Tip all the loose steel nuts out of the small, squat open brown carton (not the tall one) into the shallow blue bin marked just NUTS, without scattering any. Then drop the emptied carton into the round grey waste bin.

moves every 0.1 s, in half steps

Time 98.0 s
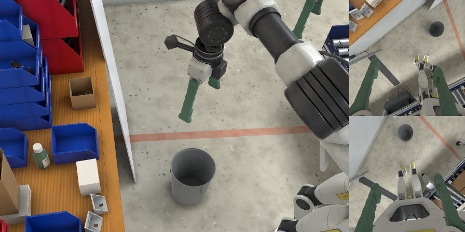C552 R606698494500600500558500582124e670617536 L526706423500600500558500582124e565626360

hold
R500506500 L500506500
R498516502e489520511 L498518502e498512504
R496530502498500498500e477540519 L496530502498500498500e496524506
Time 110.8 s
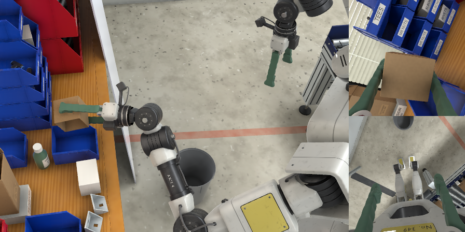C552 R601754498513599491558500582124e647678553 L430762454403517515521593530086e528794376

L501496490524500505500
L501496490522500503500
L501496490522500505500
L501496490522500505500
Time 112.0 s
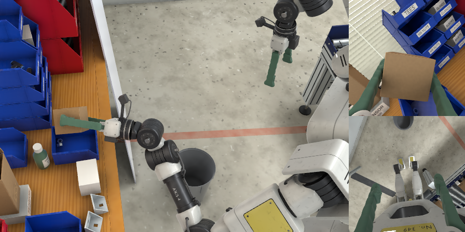C552 R601754498513599491558500582124e647678553 L431760448402502520515574566086e535803371

hold
hold
L517494523502504496500
L537488550502508492500
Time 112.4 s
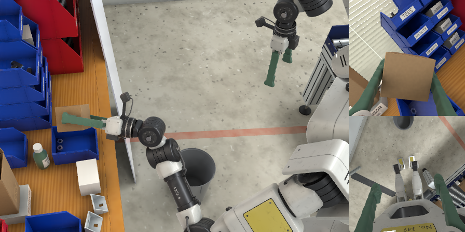C552 R601754498513599491558500582124e647678553 L434760451402504522518573566086e535803372

L559492577499512486500
L576498592499512480500
L584512593500508474500
L587526589500506470500
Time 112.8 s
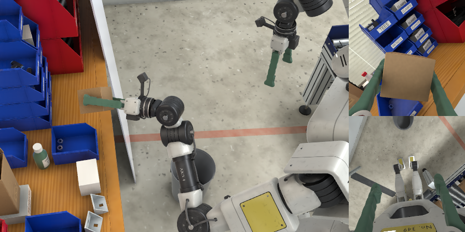C552 R601754498513599491558500582124e647678553 L450761471406519529534569564086e533802384

L589540585502504470500
L591548579504500470500
L588558571506500472500
L588566567508500473500
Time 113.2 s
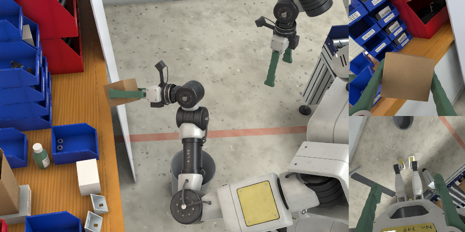C552 R601754498513599491558500582124e647678553 L469772487412537530547557567086e527793392

L584576563509500477500
L577584556509500483500
L573592550511502485500
L569596548511504487500
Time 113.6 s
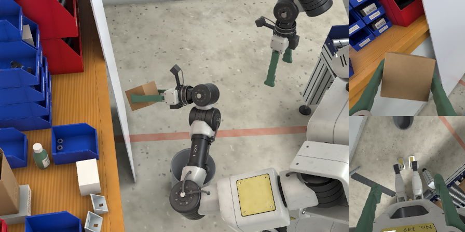C552 R601754498513599491558500582124e647678553 L486791499417545534553546571086e527791397

L565600546509504489500
L561604542507504490500
L556606539507506490500
L556610539507508490500
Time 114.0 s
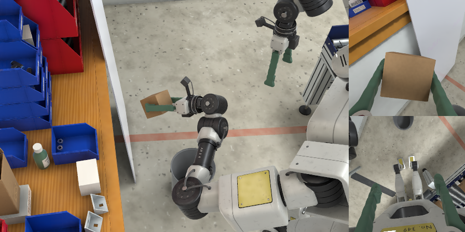C552 R601754498513599491558500582124e647678553 L499815509422548539559537572086e529794400

L554612537506508492500
L550610535506506492500
L550612535503508490500
L550612533503508490500
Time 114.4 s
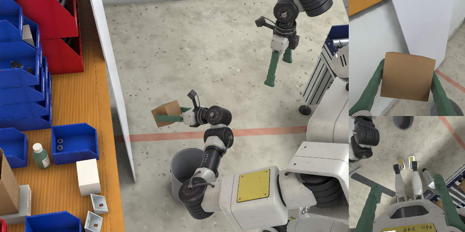C552 R601754498513599491558500582124e647678553 L510839517427552544565531570086e534803405

L550612531503510490500
L548612531504510492500
L548614531501510490500
L548612533499512488500
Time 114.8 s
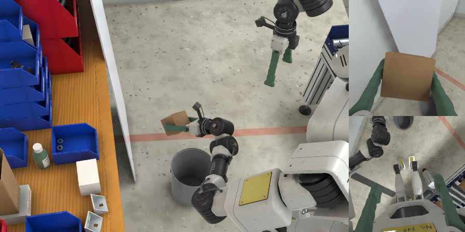C552 R601754498513599491558500582124e647678553 L521864524434557550571525566086e546816407

L550614533499512486500
L550614531499514486500
L552612533497514486500e551532515
L552612533497516482500e547526523
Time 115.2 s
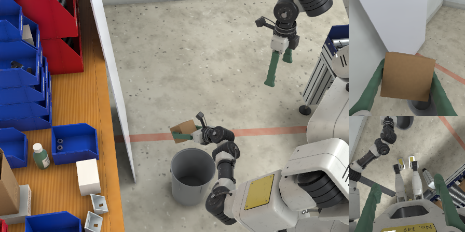C552 R601754498513599491558500582124e647678553 L532889532445563554579518558086e560826410

L554610535495518480500e548522529
L556610533491518479500e544514537
L560604535489520477500e541506552
L560598535486522475500e538496564
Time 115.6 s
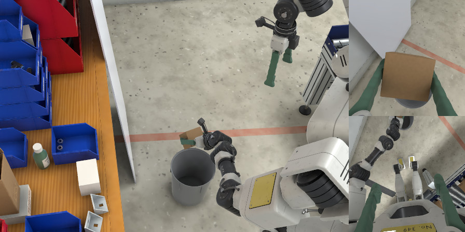C552 R601754498513599491558500582124e647678553 L545913539464574556588508546086e570829419

L556582531486520475500e530486568
L545560523489516479500e522480565
L525530513491510486500
L508508504
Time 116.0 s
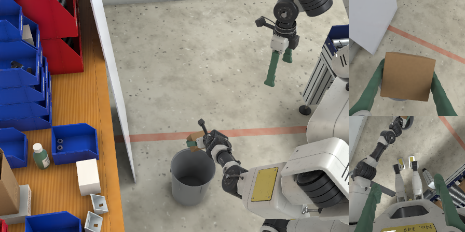C552 R601754498513599491558500582124e647678553 L553924543479582554593500537086e575826432

L500500500
hold
L500498500500500500538
hold
hold
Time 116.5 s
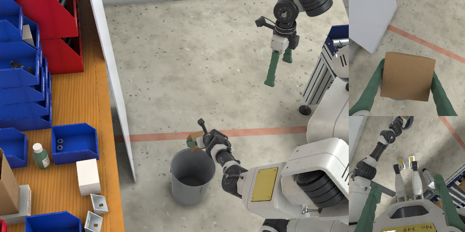C552 R601754498513599491558500582124e647678553 L553924544479582553593500537090e575826432

hold
hold
hold
L500498498
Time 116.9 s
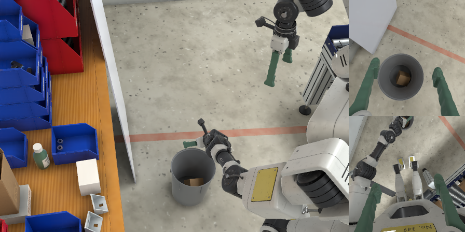C552 R601754498513599491558500582124e647678553 L553924543479582553593500537124e575826432

L505480486
L510458471
L514440461
L515434457
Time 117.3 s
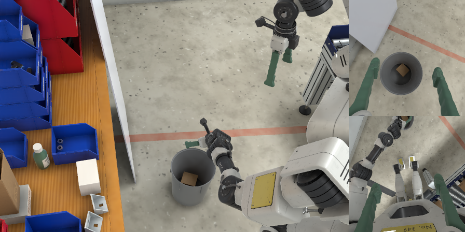C552 R601754498513599491558500582124e647678553 L555916538479582553593500537124e571829421

L510454469
L503484488
L502498500
hold
